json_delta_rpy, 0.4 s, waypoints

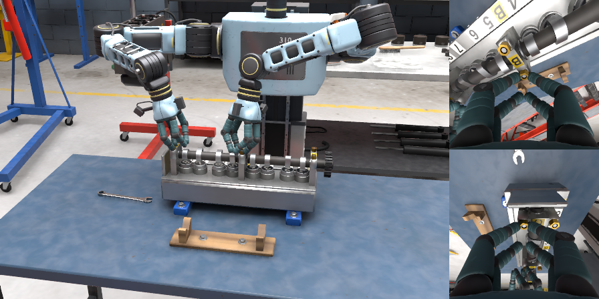R 372 -230 989, 0 29 -96, -100 0 0, 10, tips 18 -13 131, 19 13 131, -19 11 130, -19 -10 130. L 385 -62 988, 26 -15 -95, 50 87 0, 9, tips 19 13 131, 19 -13 130, -19 -8 129, -19 8 129. Base. Camera 1542 127 1516, -89 -17 -41, -19 98 -1

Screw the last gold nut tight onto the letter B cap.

{"right": {"position": {"x": 14.0, "y": -7.3, "z": 0.1}, "rotation": {"roll": 0.3, "pitch": -0.3, "yaw": -57.4}, "grip": 0.00, "thumb": {"thumb_x": 1.0, "thumb_y": 8.5, "thumb_z": -3.4}, "index": {"index_x": 0.0, "index_y": -13.3, "index_z": -5.2}, "middle": {"middle_x": 0.0, "middle_y": -9.1, "middle_z": -3.9}, "ring": {"ring_x": 0.0, "ring_y": 9.2, "ring_z": -3.9}}, "left": {"position": {"x": -1.2, "y": -0.5, "z": 0.4}, "rotation": {"roll": 0.0, "pitch": 0.0, "yaw": -4.0}, "grip": 0.00, "thumb": {"thumb_x": 0.0, "thumb_y": -8.1, "thumb_z": -2.7}, "index": {"index_x": 0.0, "index_y": 12.2, "index_z": -4.7}, "middle": {"middle_x": 0.0, "middle_y": 8.5, "middle_z": -3.6}, "ring": {"ring_x": 0.0, "ring_y": -8.5, "ring_z": -3.6}}}
